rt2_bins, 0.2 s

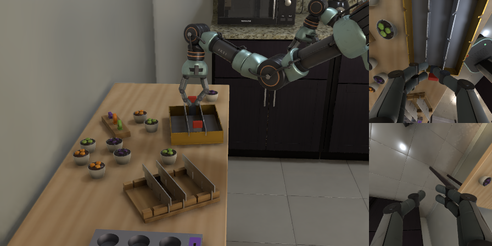R 535 -312 159, 26 14 -96, 45 86 25, 19, tips 0 -19 146, 12 18 147, -12 17 147. L 636 268 136, -4 16 -99, -71 -70 -9, 9, tips 0 14 145, 12 -12 146, -12 -13 146. Base. Camera -289 1441 756, 57 -70 -43, -78 -63 -2

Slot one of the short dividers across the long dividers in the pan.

0 128 129 128 128 128 128 215 128 128 128 128 128 128 128 128 128 123 167 129 130 131 137 236 128 128 128 128 128 128 128 128 128 128 128 128
